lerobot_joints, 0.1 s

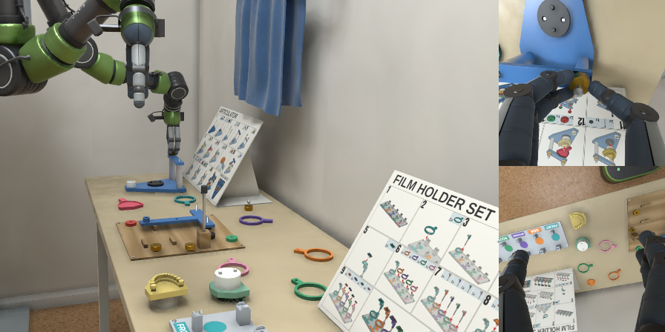R joints 38 -4 135 -35 -105 -138, 301 -471 392, 0 1 -100, 14 99 1, 126, tips 0 -75 146, 12 74 147, -12 74 147. L joints 15 19 59 -37 -71 -96, 550 400 119, -1 -6 -100, 2 100 -6, 16, tips 0 16 144, 12 -17 146, -12 -16 146. Torso joints 831. Base. Camera 149 -1443 481, 34 91 -22, 94 -35 3
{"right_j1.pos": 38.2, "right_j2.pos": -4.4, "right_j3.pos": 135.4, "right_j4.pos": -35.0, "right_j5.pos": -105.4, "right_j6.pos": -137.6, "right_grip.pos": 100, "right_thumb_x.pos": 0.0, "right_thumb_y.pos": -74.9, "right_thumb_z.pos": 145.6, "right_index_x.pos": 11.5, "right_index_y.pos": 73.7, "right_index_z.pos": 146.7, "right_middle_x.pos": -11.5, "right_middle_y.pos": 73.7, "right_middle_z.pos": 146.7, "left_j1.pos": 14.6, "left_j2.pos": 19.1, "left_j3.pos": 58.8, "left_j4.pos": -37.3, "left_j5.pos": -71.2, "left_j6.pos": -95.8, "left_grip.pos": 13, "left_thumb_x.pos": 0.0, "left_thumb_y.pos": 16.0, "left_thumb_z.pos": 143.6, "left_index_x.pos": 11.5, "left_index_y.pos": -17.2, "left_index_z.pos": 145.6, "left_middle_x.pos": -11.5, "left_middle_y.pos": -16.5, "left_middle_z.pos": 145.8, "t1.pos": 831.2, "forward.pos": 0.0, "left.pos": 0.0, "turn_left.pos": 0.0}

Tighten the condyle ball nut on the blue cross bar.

{"right_j1.pos": 38.1, "right_j2.pos": -4.3, "right_j3.pos": 135.4, "right_j4.pos": -35.1, "right_j5.pos": -105.4, "right_j6.pos": -137.5, "right_grip.pos": 100, "right_thumb_x.pos": 0.0, "right_thumb_y.pos": -74.8, "right_thumb_z.pos": 145.6, "right_index_x.pos": 11.5, "right_index_y.pos": 73.6, "right_index_z.pos": 146.8, "right_middle_x.pos": -11.5, "right_middle_y.pos": 73.6, "right_middle_z.pos": 146.8, "left_j1.pos": 16.6, "left_j2.pos": 14.0, "left_j3.pos": 65.8, "left_j4.pos": -28.5, "left_j5.pos": -53.4, "left_j6.pos": -128.3, "left_grip.pos": 0, "left_thumb_x.pos": 0.0, "left_thumb_y.pos": 1.6, "left_thumb_z.pos": 137.8, "left_index_x.pos": 11.5, "left_index_y.pos": -4.9, "left_index_z.pos": 140.7, "left_middle_x.pos": -11.5, "left_middle_y.pos": -3.4, "left_middle_z.pos": 140.9, "t1.pos": 831.1, "forward.pos": 0.0, "left.pos": 0.1, "turn_left.pos": 0.0}
